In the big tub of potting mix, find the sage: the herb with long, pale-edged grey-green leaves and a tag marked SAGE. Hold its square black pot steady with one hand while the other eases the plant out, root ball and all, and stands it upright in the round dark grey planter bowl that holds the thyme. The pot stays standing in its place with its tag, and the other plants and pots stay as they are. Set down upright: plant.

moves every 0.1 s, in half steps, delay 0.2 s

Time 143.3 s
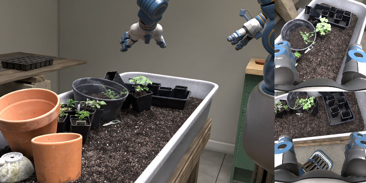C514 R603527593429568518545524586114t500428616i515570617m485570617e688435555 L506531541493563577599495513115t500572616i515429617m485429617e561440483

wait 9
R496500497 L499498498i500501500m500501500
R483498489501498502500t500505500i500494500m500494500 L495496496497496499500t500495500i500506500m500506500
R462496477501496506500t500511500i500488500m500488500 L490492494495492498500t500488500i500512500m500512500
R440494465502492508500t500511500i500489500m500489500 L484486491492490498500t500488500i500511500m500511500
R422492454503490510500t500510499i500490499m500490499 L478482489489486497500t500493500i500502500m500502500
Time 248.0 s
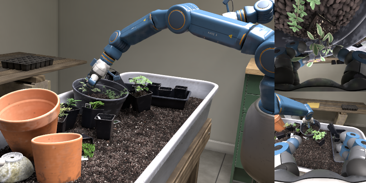C514 R571513587407531521523504597077t500449616i515549617m485549617e691462575 L454579578445583493505496400049t500536608i515465609m485465609e539506535

L496498502495502503500t500515507i500487506m500484507
L496498502493502504500t500518505i500482505m500483504
L498498501493502504500t500519501i500483502m500481501
L500498500493502504500t500520500i500479501m500481500
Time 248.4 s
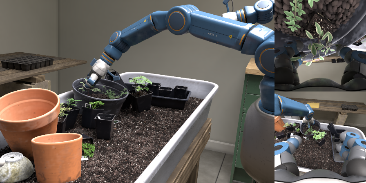C514 R571513587407531521523504597077t500449616i515549617m485549617e691462575 L453579578444582491505492400071t500548615i515455616m485453617e539507536

L498498501493502504500t500514501i500485501m500486501
L498498501493502504500
L498498501493502504500t500503500i500495500m500495500
L500498500495504503500t500502499i500498499
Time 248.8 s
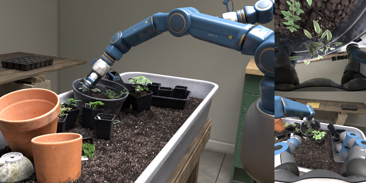C514 R571513587407531521523504597077t500449616i515549617m485549617e691462575 L453579578441580487503486401114t500569617i515433618m485432618e540509538

L500500500495504503500t500502499
L500500500493502504500
L503500501493502504500m500501500
L503498501493502504500i500499500m500500499
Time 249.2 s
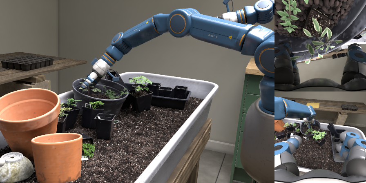C514 R571513587407531521523504597077t500449616i515549617m485549617e691462575 L452579579439578485501482402115t500571616i515431618m485428617e541510539

L500498500493502504500m500501499
L500500500493502504500
L503500501493502504500
L504500503493502504500
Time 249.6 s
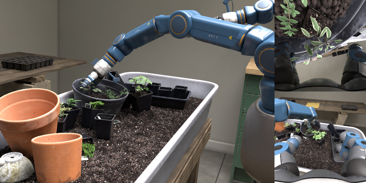C514 R571513587407531521523504597077t500449616i515549617m485549617e691462575 L453579579436575482500477403115t500572615i515429617m484430617e542511540

L503500501493502504500
L504500498493502504500m501499500
L504500500495502503500
L505500502495502503500
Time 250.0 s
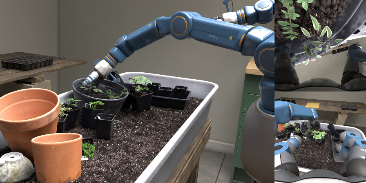C514 R571513587407531521523504597077t500449616i515549617m485549617e691462575 L453579579434572479500472404115t500572615i515429617m484430617e543512542

L504500500493502504500
L504500500493502504500
L506502499493502504500
L506502499493502504500m501501501
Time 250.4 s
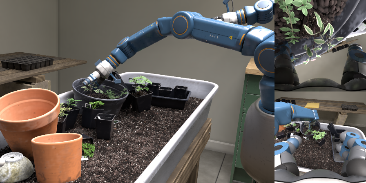C514 R571513587407531521523504597077t500449616i515549617m485549617e691462575 L454579579432569477499467406115t500572616i515429617m485429617e544512543

hold
hold
hold
hold
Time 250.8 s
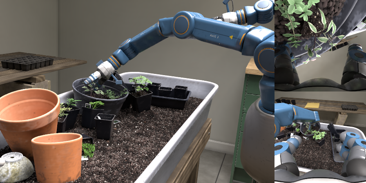C514 R571513587407531521523504597077t500449616i515549617m485549617e691462575 L455579580430567475499464407115t500572616i515429617m485429617e545512545

Lm500501501
hold
Lm500502501
hold
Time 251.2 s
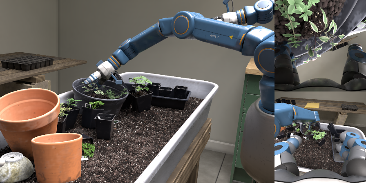C514 R571513587407531521523504597077t500449616i515549617m485549617e691462575 L455579580430567475499464407115t500572616i515429617m485429617e545512545

Lm501502500
hold
hold
hold
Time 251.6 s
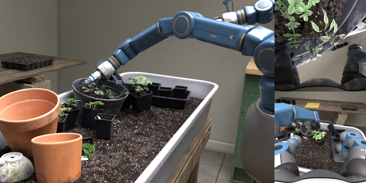C514 R571513587407531521523504597077t500449616i515549617m485549617e691462575 L455579580430567475499464407115t500572616i515429617m485431618e545512545

Lm501499499
hold
hold
Lm501499500
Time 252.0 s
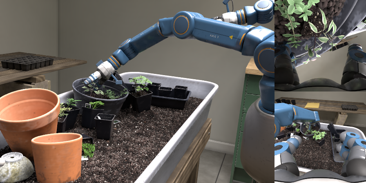C514 R571513587407531521523504597077t500449616i515549617m485549617e691462575 L455579579430567475499464407115t500572616i515429617m485431617e545512545

hold
hold
hold
Lm500500501
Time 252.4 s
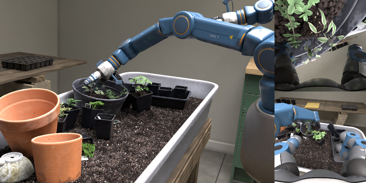C514 R571513587407531521523504597077t500449616i515549617m485549617e691462575 L455579579430567475499464407115t500572616i515429617m485429617e545512545

hold
Lm500501501
hold
Lm500503501
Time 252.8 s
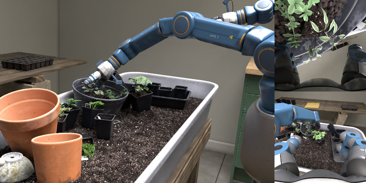C514 R571513587407531521523504597077t500449616i515549617m485549617e691462575 L455579580430567475499464407115t500572616i515429617m485427617e545512545

Lm500502500
Lm500502500
hold
hold
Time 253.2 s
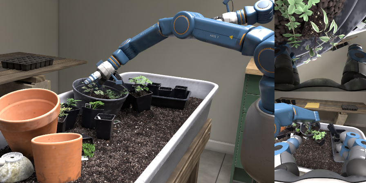C514 R571513587407531521523504597077t500449616i515549617m485549617e691462575 L455579580430567475499464407115t500572616i515429617m485430618e545512545

hold
Lm501499499
hold
hold
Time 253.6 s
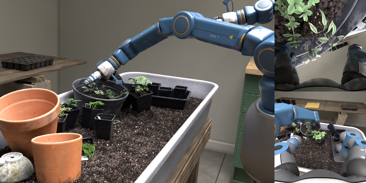C514 R571513587407531521523504597077t500449616i515549617m485549617e691462575 L455579579430567475499464407115t500572616i515429617m484431618e545512545

Lm501499500
hold
hold
hold
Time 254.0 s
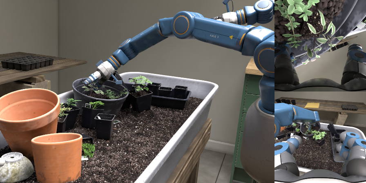C514 R571513587407531521523504597077t500449616i515549617m485549617e691462575 L455579579430567475499464407115t500572616i515429617m485429617e545512545

hold
hold
hold
Lm500501501
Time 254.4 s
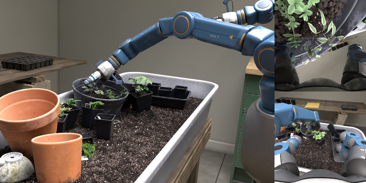C514 R571513587407531521523504597077t500449616i515549617m485549617e691462575 L455579580430567475499464407115t500572616i515429617m485429617e545512545

hold
hold
hold
hold
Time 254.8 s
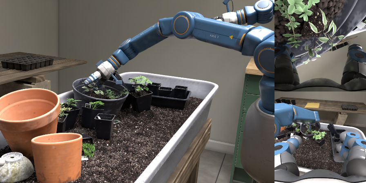C514 R571513587407531521523504597077t500449616i515549617m485549617e691462575 L455579580430567475499464407115t500572616i515429617m485429617e545512545

L504496500
L508492502
L508490502
L507490501
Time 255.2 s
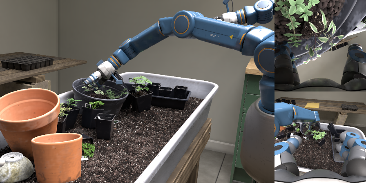C514 R571513587407531521523504597077t500449616i515549617m485549617e691462575 L456579580430567475499464407115t500572616i515429617m485429618e546512545

L507490501
L507488501
L504488500
L504488498
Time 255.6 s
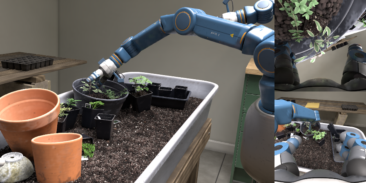C514 R571513587407531521523504597077t500449616i515549617m485549617e691462575 L457577580430567475499464407115t500572616i515429617m485430618e547509545

L504488495
L504488495
L503488494
L502486495
